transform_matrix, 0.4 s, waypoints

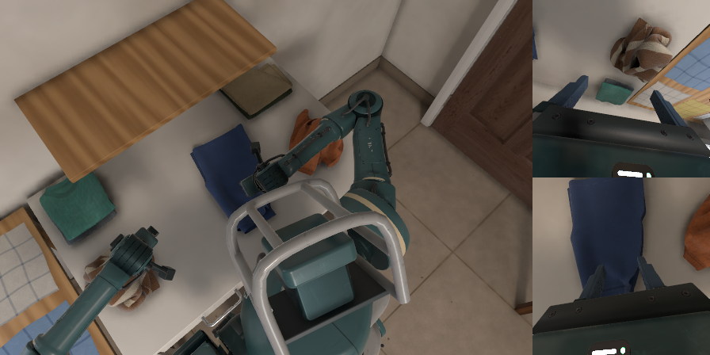R 378 -177 874, 44 -11 -89, -17 -99 4, 56. L 394 197 988, 41 6 -91, -14 99 0, 110. Base. Camera 7 129 1891, 31 -30 -90, -68 -73 1
right matrix: 0.880 -0.167 0.445 0.378 -0.133 -0.985 -0.108 -0.177 0.456 0.036 -0.889 0.874; gripper: 0.056
left matrix: -0.900 -0.139 0.413 0.394 -0.125 0.990 0.061 0.197 -0.417 0.004 -0.909 0.988; gripper: 0.110
base: 0.000 0.000 0.000

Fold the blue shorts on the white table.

right matrix: 0.872 -0.122 0.473 0.324 -0.104 -0.993 -0.064 -0.118 0.478 0.006 -0.879 0.826
left matrix: -0.900 -0.139 0.413 0.394 -0.125 0.990 0.061 0.197 -0.417 0.003 -0.909 0.988
